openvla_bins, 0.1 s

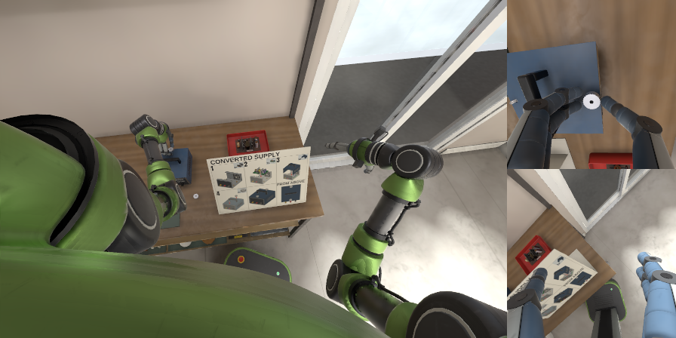R 315 -40 678, 9 4 100, 86 50 -10, 126, tips 0 -75 146, 12 74 147, -12 74 147. L -409 -99 1009, 0 54 84, 10 -84 54, 27, tips 0 23 145, 12 -21 146, -12 -21 147. Base. Camera 1824, 0 -46 -89

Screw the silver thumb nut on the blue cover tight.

128 128 128 128 128 128 255 128 128 128 128 128 128 128 128 128 128 128 128 128 127 125 53 128 128 128 128 128 128 128 128 128 128 128 128
